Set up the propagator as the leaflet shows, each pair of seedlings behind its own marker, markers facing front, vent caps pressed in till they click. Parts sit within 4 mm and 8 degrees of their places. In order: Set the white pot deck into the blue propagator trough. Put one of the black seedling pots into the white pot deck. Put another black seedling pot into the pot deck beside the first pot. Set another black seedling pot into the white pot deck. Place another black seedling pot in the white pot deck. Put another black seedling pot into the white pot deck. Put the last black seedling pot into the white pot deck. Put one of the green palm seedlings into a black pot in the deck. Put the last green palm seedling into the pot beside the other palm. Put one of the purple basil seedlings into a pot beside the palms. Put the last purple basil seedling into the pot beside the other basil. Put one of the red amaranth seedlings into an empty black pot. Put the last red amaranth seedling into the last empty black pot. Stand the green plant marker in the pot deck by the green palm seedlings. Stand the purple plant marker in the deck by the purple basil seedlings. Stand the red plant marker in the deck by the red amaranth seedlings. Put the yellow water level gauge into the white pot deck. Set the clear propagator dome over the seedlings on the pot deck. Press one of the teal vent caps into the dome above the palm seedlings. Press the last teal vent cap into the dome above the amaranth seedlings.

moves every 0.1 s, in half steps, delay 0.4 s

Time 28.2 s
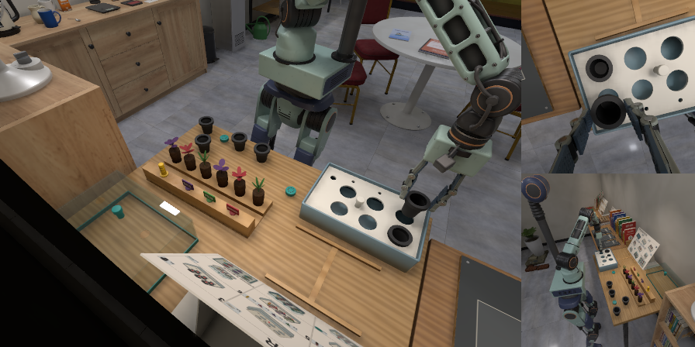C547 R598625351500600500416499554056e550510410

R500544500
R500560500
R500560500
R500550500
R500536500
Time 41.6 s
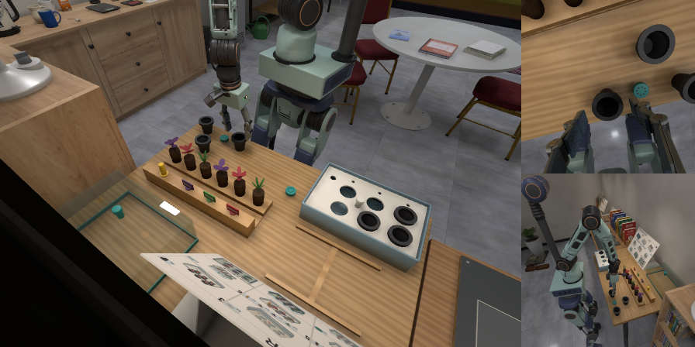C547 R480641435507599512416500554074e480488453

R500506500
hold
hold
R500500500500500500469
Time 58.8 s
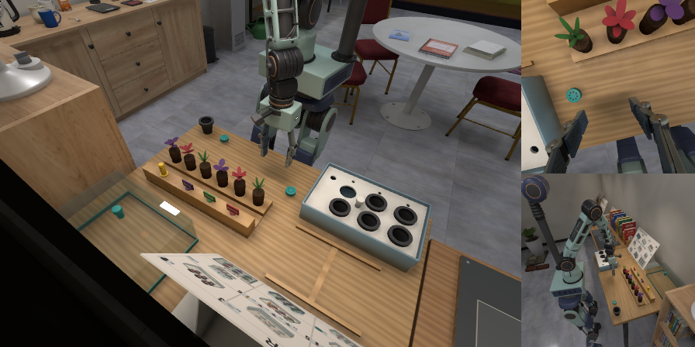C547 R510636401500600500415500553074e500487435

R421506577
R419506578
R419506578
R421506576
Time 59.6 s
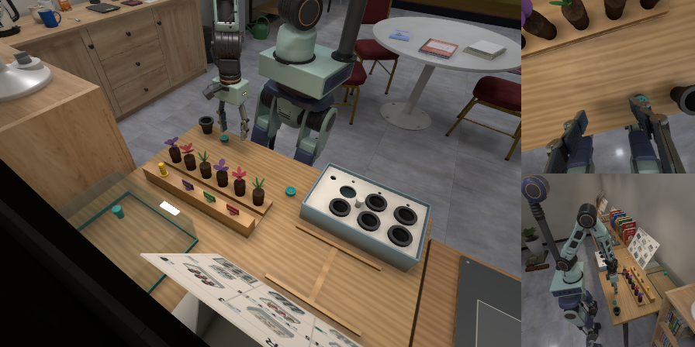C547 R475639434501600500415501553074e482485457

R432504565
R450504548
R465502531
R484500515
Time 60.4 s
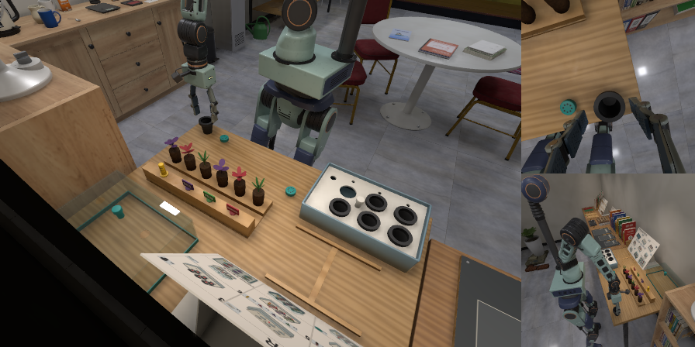C547 R448641460501600500415501553074e469490486

R502522499
R501524497
R499518498
R500512500
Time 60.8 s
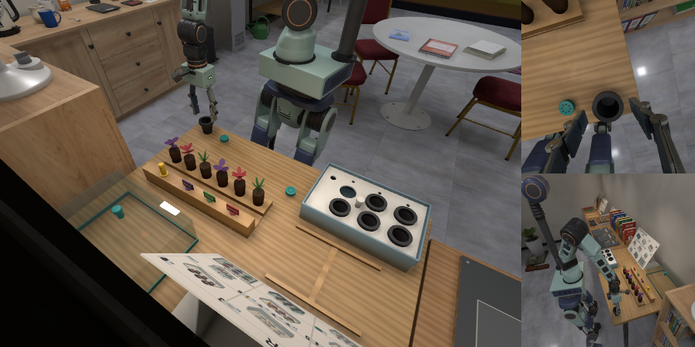C547 R448641460500600500415500553074e469490486

R500506500
hold
hold
R500500500500500500469
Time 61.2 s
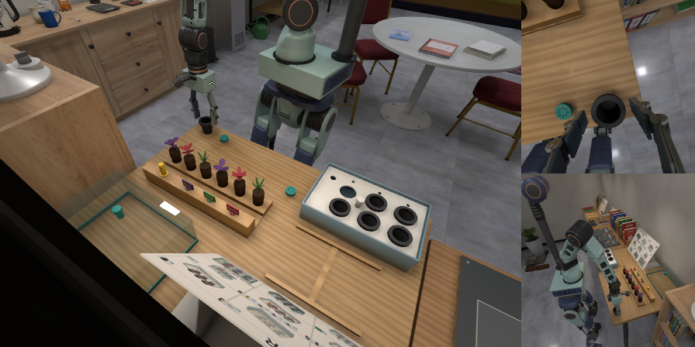C547 R448646460500600500415500553074e466493483

hold
hold
hold
hold
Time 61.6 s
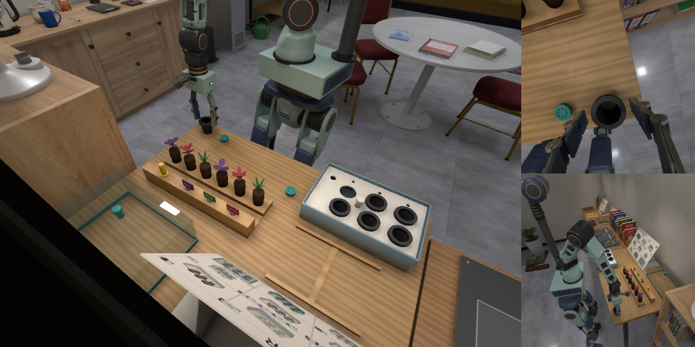C547 R448646460500600500415500553074e466493482

hold
hold
hold
R500474500
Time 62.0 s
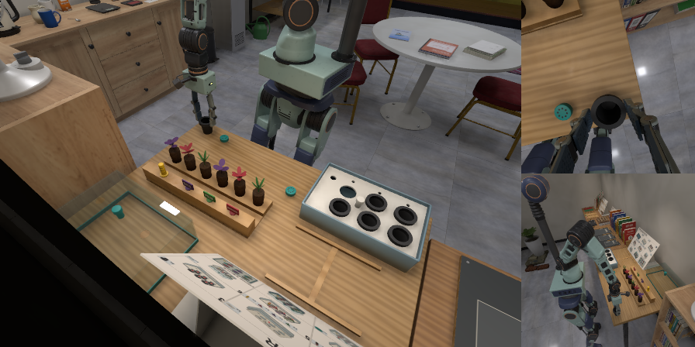C547 R448646460500600500415500553057e466493482

R502444499
R505418497
R514410489
R535432466e560460509
R558462442e541472479
R572486426e527482457
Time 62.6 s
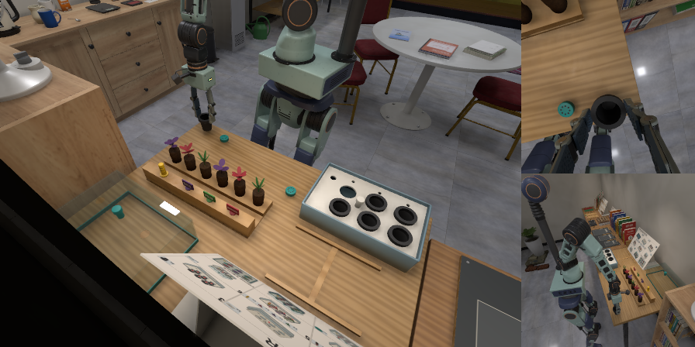C547 R448640460500600500415500553056e470489486

R576496421e519490448
R578500422e515492445
R579502424e515494445
R580502425e518498446
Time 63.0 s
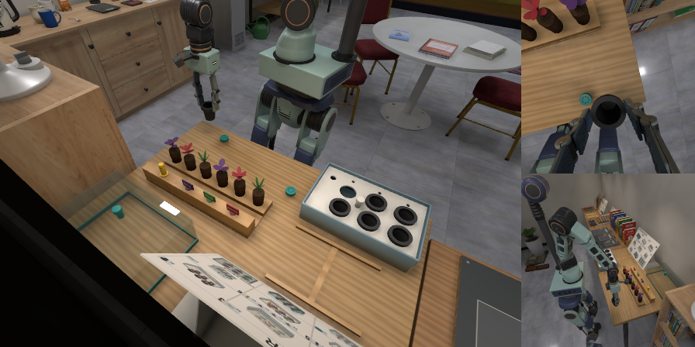C547 R455626453500600500416500554056e483480487

R584500427e518498446
R585500429e519500448
R586500431e521502447
R587502435e519504448
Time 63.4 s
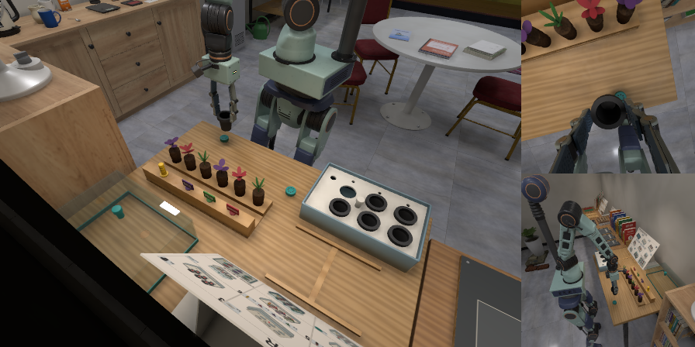C547 R472625436499600501415499553056e488478474

R590502436e521506447
R591500438e523508447
R592500437e525510446
R590500440e526512448
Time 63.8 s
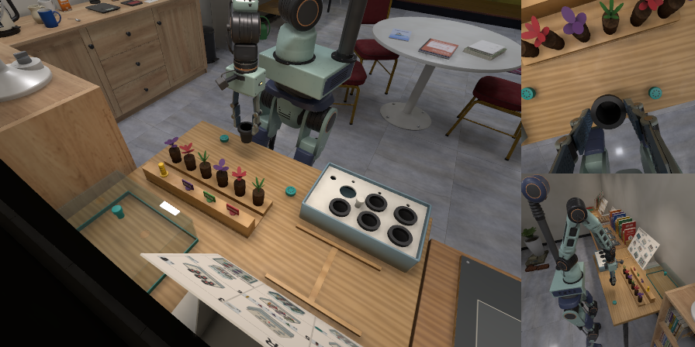C547 R490625420499600501415499553056e493478462

R590500440e526516448
R591500442e527518450
R591500442e531520447
R593500441e532522446
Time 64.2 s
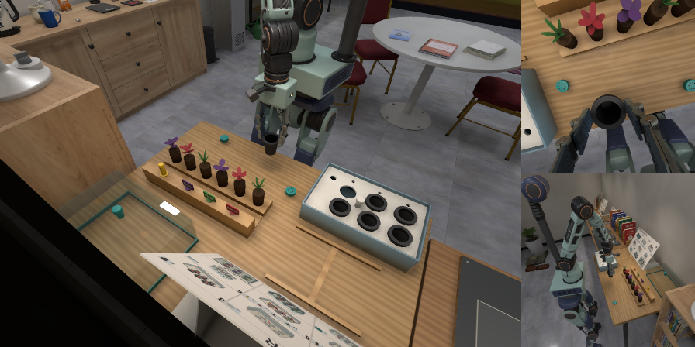C547 R510625407499600501415499553056e499479449

R595500440
R593500441
R591500442
R584500446
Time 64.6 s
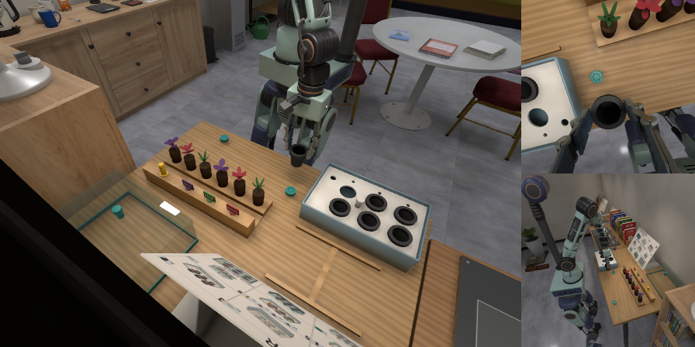C547 R530625394499600501415499553056e505483438

R576500452
R556500465e519524471
R537498476
R516498488
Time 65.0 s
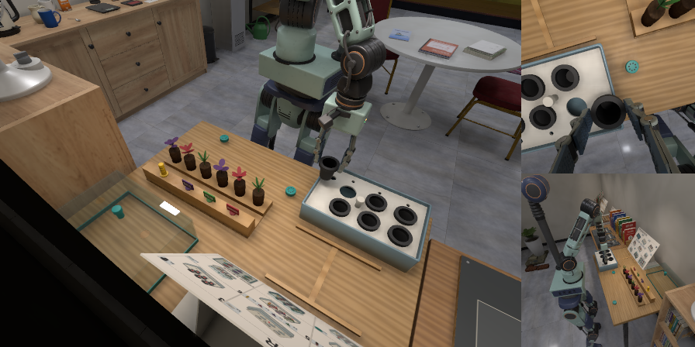C547 R550625381499600501415499553056e514489426

hold
hold
hold
R500520500
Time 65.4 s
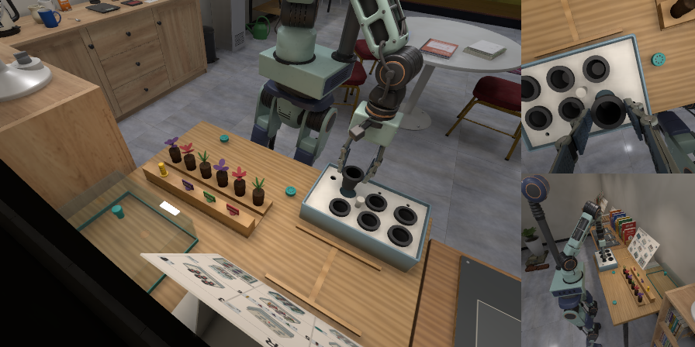C547 R563625373499600501415499553056e520495419

R500542500
R500558500
R498562501
R498552501
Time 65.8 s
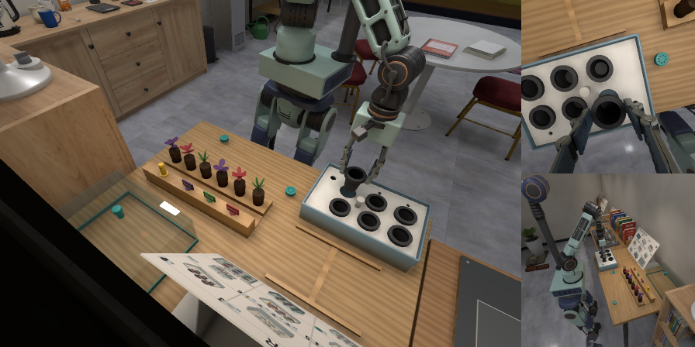C547 R564625372499600500415499553056e520495419

R500536500
R500520500
R500508500500500500510
R500502500
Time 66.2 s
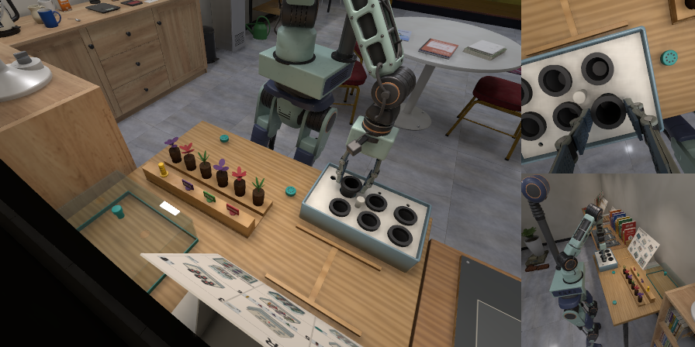C547 R564636373499600501415499553056e522501413

hold
hold
hold
hold
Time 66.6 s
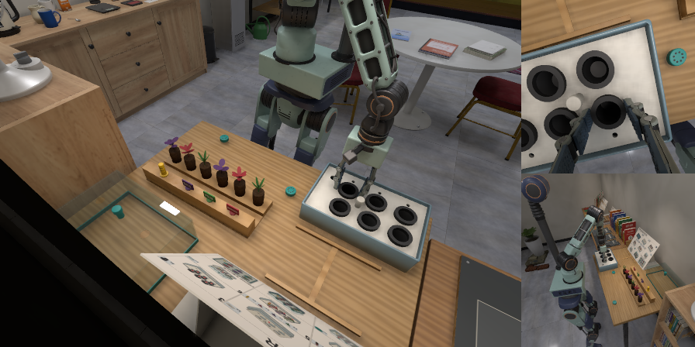C547 R564642373499600500415499553057e524504411

R500472500
R497446499
R479432501500494500500
R460438500500486500500e454466536
R430458497500478500500
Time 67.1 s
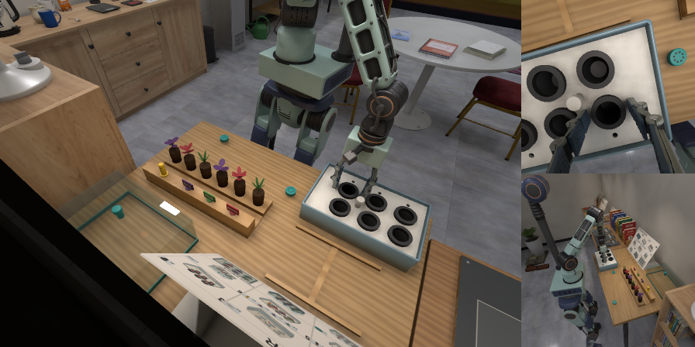C547 R564642372499600500415499553067e524504411

R407484495500468500500
R397498494502464499500
R391500493501462502492
R391500496501462502500
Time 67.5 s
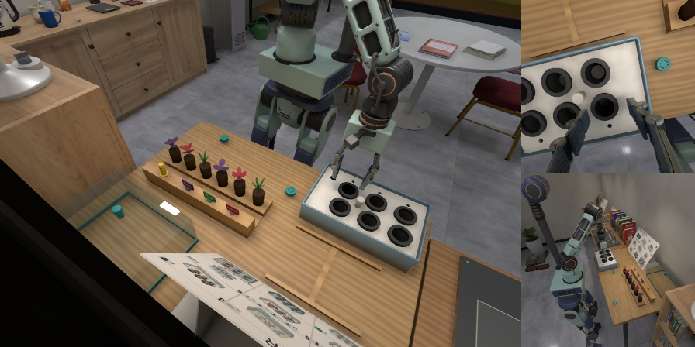C547 R560629372500600500413500549067e518496418

R394500497501464502500
R392500495500464500500e427514527
R392500495500464500500e428518529
R398500496500466500500e437518528
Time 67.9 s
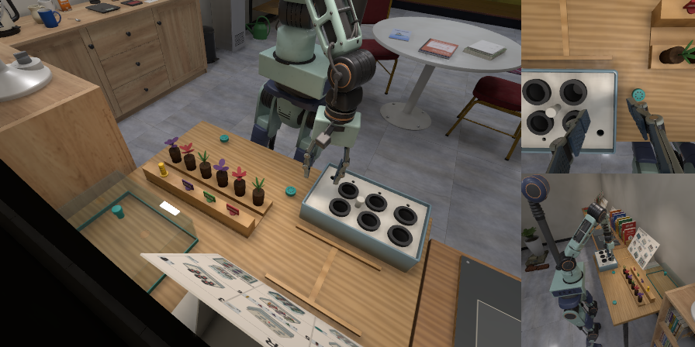C547 R538627371500600500403500525067e503495423

R411500495501470502500e450516525
R434500497499476503500
R454500498498484501500
R480500498
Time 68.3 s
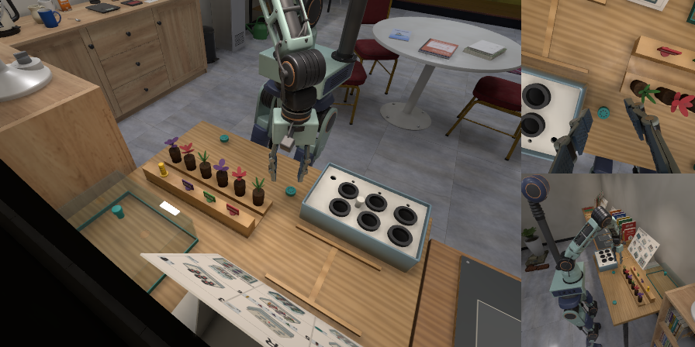C547 R514627370500600500400500497059e487497430

hold
R502500499501500502500
R500500500
hold
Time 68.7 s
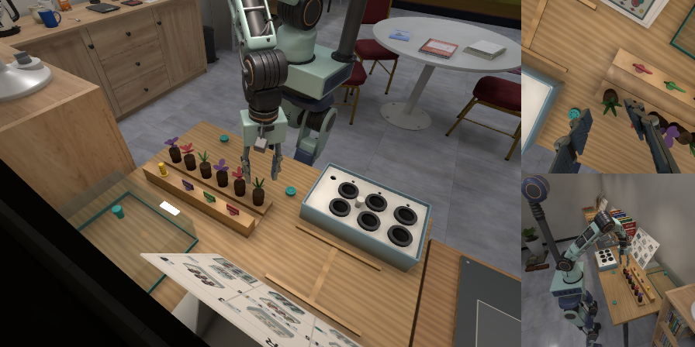C547 R499626369500600500402500479059e478500434

R500504500
R500520500
R500540500
R500554500
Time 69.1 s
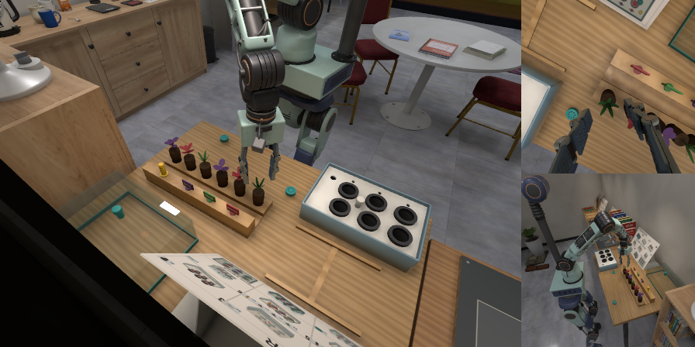C547 R499626369500600500402500478059e478500434

R503560501
R500550500
R500536500
R500520500
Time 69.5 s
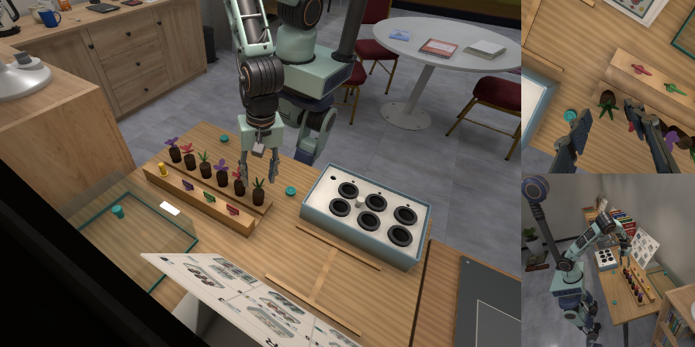C547 R498631369500600500402500478059e478502432

R502508499
hold
hold
R498500501500500500468
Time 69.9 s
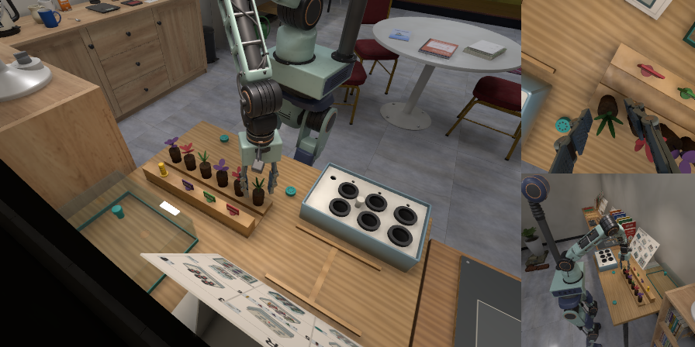C547 R499642369500600500402500478059e478508426

hold
hold
hold
hold
